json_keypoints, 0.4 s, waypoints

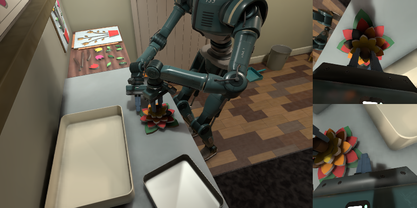R 551 140 27, 29 62 -72, 91 -42 0, 0. L 482 220 78, 0 0 -100, 95 32 0, 29. Base. Camera 737 822 702, -28 -68 -68, -90 43 -5
{"right": {"points": [515.1, 64.6, 114.2, 541.4, 143.8, 27.4, 559.6, 135.3, 27.5]}, "left": {"points": [482.4, 220.4, 197.8, 505.3, 228.2, 77.7, 458.6, 212.5, 77.9]}, "base": [0.0, 0.0, 0.000]}

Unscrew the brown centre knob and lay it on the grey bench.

{"right": {"points": [515.0, 64.3, 109.4, 540.7, 142.5, 21.5, 558.9, 134.0, 21.6]}, "left": {"points": [483.0, 221.8, 209.7, 504.5, 228.9, 89.6, 460.8, 214.4, 89.8]}, "base": [-0.1, -0.1, 0.000]}
